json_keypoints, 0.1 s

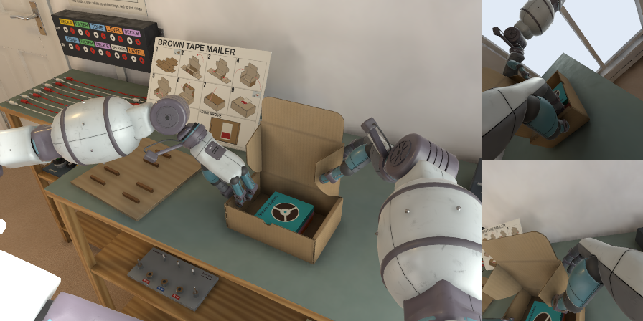R 747 -258 156, -6 74 -67, 100 0 -8, 65, tips 21 15 153, 30 100 154, 5 100 155. L 638 -60 66, 22 -11 -97, 1 99 -11, 3, tips 21 -45 153, 29 -68 155, 6 -69 155. Base. Camera 56 -500 710, 66 47 -59, 54 -84 -6
{"right": {"points": [753.4, -347.6, 235.8, 704.4, -258.5, 159.3, 789.1, -258.1, 152.6], "thumb": [21.3, 15.0, 153.0], "index": [29.7, 100.3, 154.4], "middle": [5.4, 100.4, 154.7]}, "left": {"points": [611.6, -46.4, 182.3, 638.1, -48.5, 64.7, 637.7, -71.6, 67.3], "thumb": [21.4, -45.0, 153.0], "index": [28.8, -68.3, 154.5], "middle": [6.1, -69.1, 154.8]}, "base": [0.0, 0.0, 0.000]}

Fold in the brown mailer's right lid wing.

{"right": {"points": [754.0, -345.3, 234.8, 708.5, -256.1, 158.0, 786.2, -255.9, 151.8], "thumb": [21.3, 16.0, 153.0], "index": [29.7, 93.1, 154.4], "middle": [5.4, 92.7, 154.7]}, "left": {"points": [611.9, -45.5, 175.4, 637.8, -48.8, 57.9, 637.6, -68.7, 60.1], "thumb": [25.4, -73.0, 141.0], "index": [28.6, -48.5, 146.4], "middle": [6.1, -58.1, 148.8]}}
